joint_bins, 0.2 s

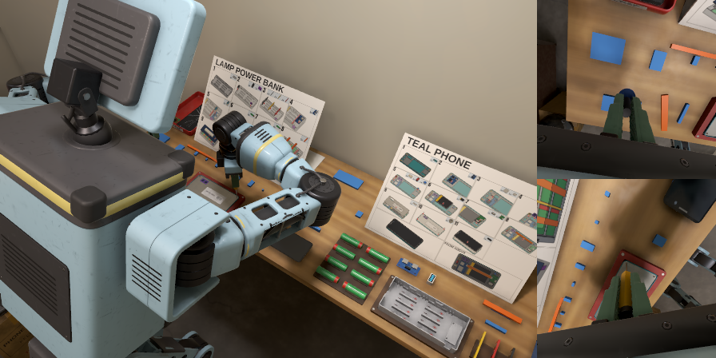R joints 93 20 -84 104 73 -93 133, 423 -35 96, 1 1 -100, -76 -65 -1, 13. L joints 77 61 -65 113 74 -91 48, 434 318 88, 0 0 -100, -1 -100 0, 10. Torso joints 453. Base. Camera -218 -632 1075, 54 40 -75, 59 -81 -1

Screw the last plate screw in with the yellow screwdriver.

128 128 128 128 129 127 128 0 128 128 128 128 128 128 128 2 128 128 128 128
